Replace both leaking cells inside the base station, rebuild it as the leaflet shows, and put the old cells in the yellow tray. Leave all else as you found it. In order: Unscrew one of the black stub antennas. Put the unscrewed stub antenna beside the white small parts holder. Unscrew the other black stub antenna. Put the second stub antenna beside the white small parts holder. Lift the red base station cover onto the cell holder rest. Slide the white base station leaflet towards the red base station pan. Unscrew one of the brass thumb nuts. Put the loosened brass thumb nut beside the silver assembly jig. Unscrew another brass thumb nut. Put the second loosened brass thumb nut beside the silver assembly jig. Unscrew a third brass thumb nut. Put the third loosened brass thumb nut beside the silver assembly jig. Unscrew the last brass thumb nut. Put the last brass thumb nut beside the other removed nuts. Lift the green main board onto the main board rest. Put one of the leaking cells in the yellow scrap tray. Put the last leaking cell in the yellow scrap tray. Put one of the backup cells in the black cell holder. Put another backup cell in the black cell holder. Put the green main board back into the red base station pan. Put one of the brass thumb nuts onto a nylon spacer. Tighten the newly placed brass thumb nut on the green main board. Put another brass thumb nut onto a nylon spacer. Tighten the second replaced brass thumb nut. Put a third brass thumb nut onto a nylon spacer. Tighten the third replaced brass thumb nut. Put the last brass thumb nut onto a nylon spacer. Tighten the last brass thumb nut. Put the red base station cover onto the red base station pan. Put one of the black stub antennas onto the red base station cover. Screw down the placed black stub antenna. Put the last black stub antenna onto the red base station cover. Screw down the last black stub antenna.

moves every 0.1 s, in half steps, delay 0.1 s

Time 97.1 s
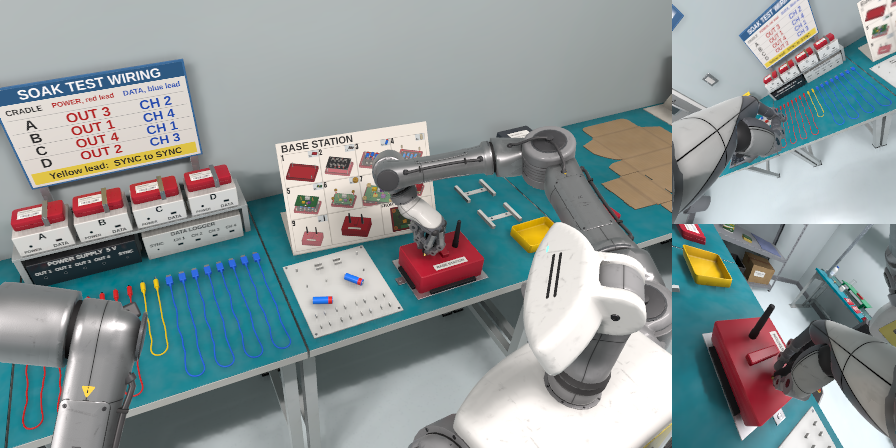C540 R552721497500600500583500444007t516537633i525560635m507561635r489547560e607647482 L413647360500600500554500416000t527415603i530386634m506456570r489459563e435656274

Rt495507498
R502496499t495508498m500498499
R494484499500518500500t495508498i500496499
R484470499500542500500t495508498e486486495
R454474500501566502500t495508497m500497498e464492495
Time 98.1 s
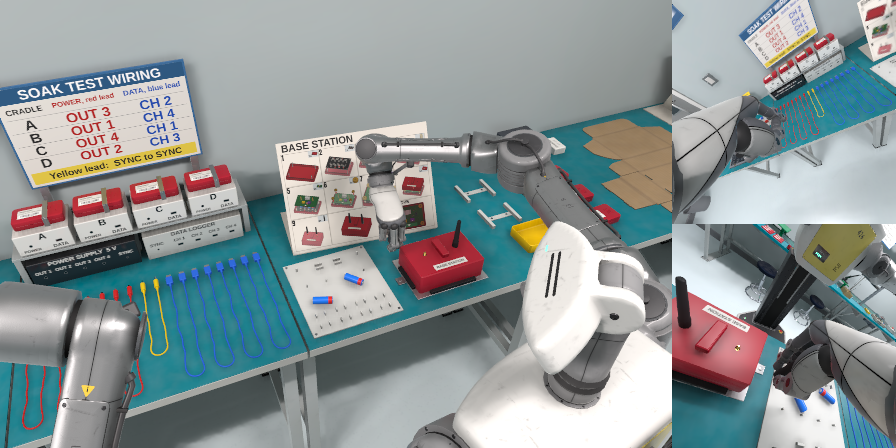C540 R525718497501600500504500400006t517538633i526560635m507561635r489547560e592648479 L412647360500600500554500416000t527415603i530386634m506456570r489459563e435656274

R396502500502594503500t495512496i498492497e471504495
R396504500502594503500t495512496e481498495
R396504500501594504500t495512496e492506499
R394504501501594504500t495512496
R394502501502592503500t495512496
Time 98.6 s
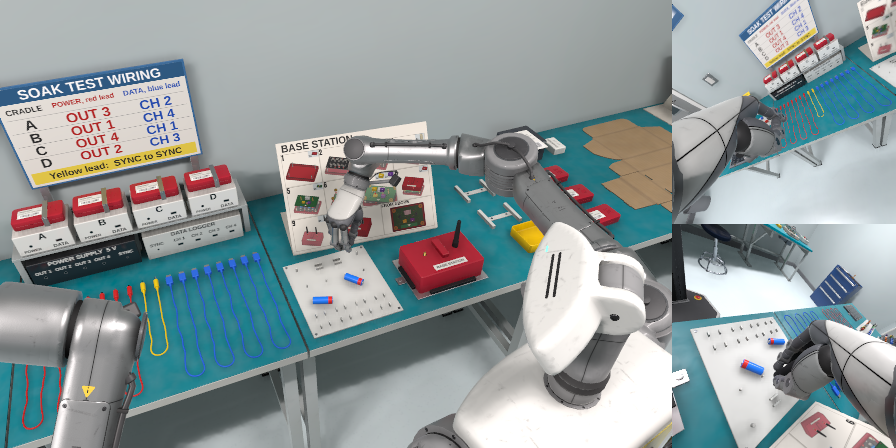C540 R498719498502600499428501431006t517538633i526560635m507561635r489547560e586648477 L413647360500600500554500416000t527415603i530386634m506456570r489459563e435656274

R395502498504592505500t495512496e461460479
R398506498504590505500t495512496e441450467
R405512498504586505500t495512496e418444450
R428528498502566503500t494512496
R456544499504540505500t494512496
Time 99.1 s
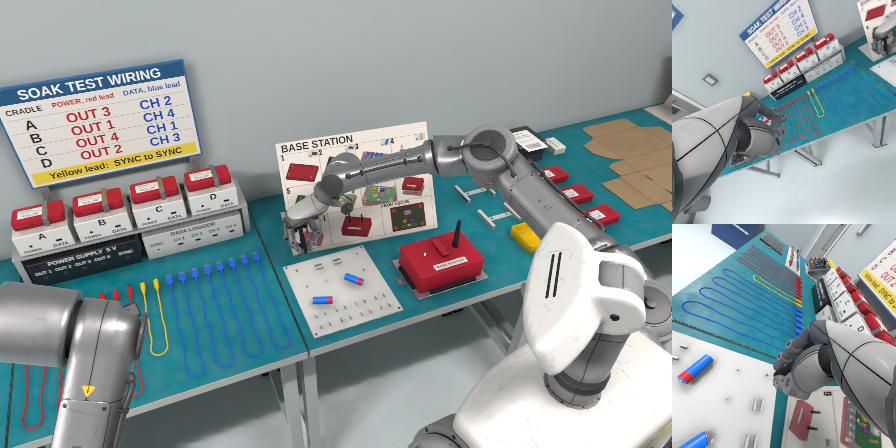C540 R474722498502600499400502494006t517538633i526560635m507561635r489547560e574638471 L412647360500600500554500416000t527415603i530386634m506456570r489459563e435656274

R483548501504520502500t494512495i498493497
R498542501t494512495
R503524500t494512496
Rt495509498i499495499m500497499
R503498498t495508498
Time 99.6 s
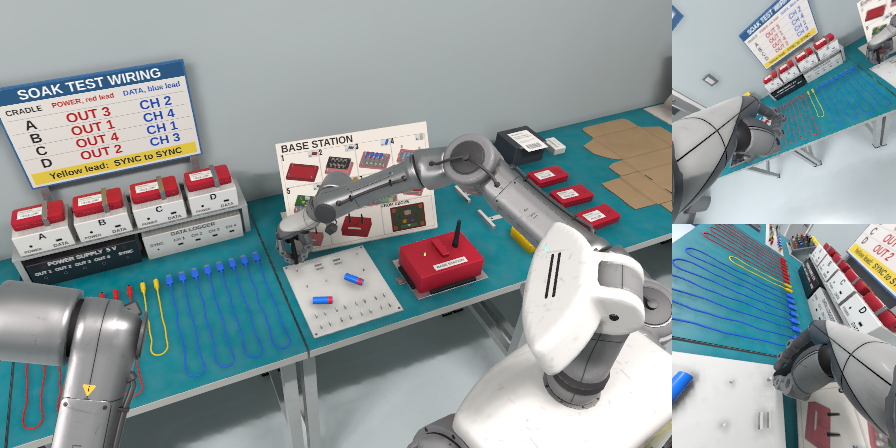C540 R470731498501600500400501507006t516538633i525560635m507560635r489547560e565640466 L413647360500600500554500416000t527415603i530386634m506456570r489459563e435656274

R503498498501500502500t495508498
Rt495508497i499495498
Rt495509497
Rt495509497
Rt495509497i499496498
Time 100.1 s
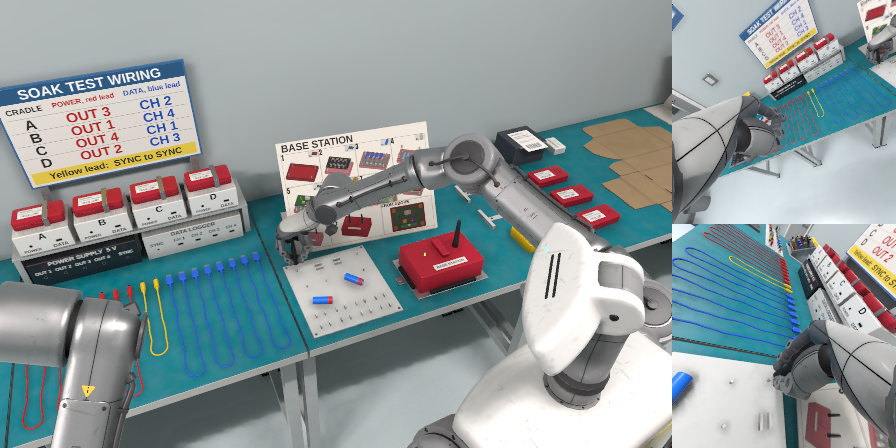C540 R470732498500600500400500507007t516537634i526560635m507561636r489547560e565639466 L413647360500600500554500416000t527415603i530386634m506456570r489459563e435656274

Rt495509497
Rt495509497e506516508
Rt495508497e518530519
Rt495508497e527540525
Rt495509497i499495498e528548526
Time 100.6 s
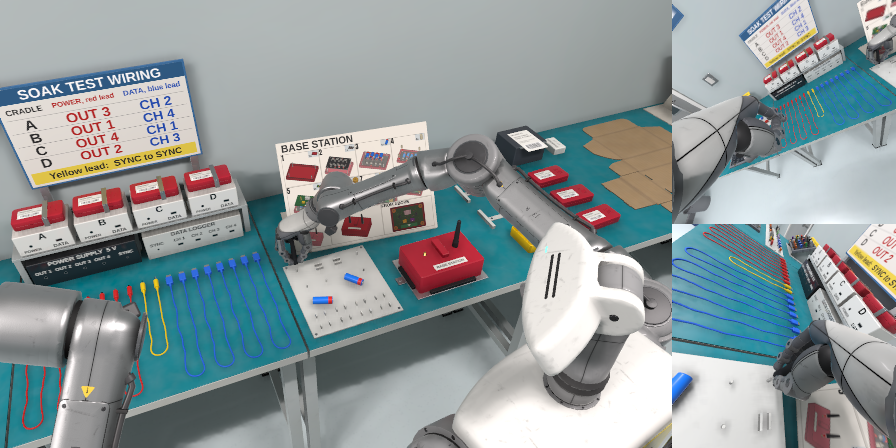C540 R470731498501600501400501507007t516538633i526560635m507561636r489547560e569643469 L413647360500600500554500416000t527415603i530386634m506456570r489459563e435656274

Rt495509497e530554525
Rt495509497m500496498e528560524
R503500498t495510498e526568520
Rt495511496i498494498m499495497e522570516
Rt495512496
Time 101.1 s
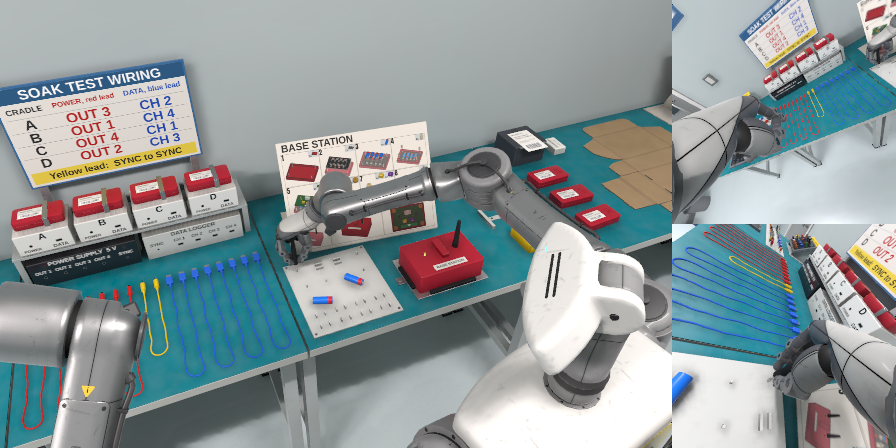C540 R469731498501600501400501507006t516538634i526560635m507561635r489547560e575654474 L413647360500600500554500416000t527415603i530386634m506456570r489459563e435656274

R504498499t495513496m500494498
Rt495512496
Rt495512496i499493498
Rt495512496m499494497
Rt495512496
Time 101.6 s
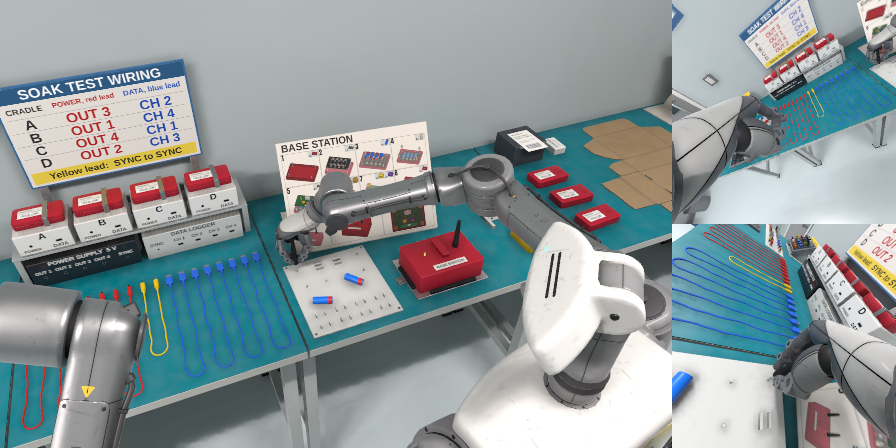C540 R470731498500600501400500507006t517538634i526560635m507561636r489547560e577659475 L413647360500600500554500416000t527415603i530386634m506456570r489459563e435656274

Rt495512496
Rt495512496
Rt495512496
Rt495512496
R503502498t495512496
R504512495t495512496
R502522493t494512496
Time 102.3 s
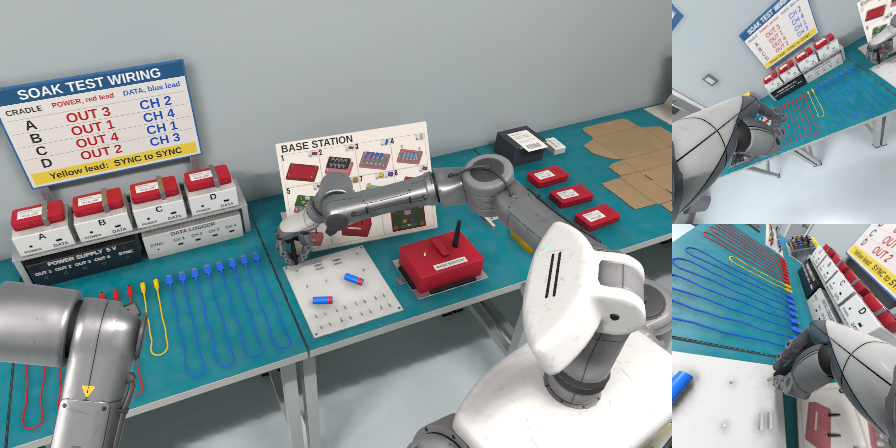C540 R470733498500600501400500507006t517538634i526559635m506560635r489547560e577659475 L413647360500600500554500416000t527415603i530386634m506456570r489459563e435656274

R504524495t494512496
R503522498t494512495
R504518499t494512495
R502516499t494512496
R502508499t494512496
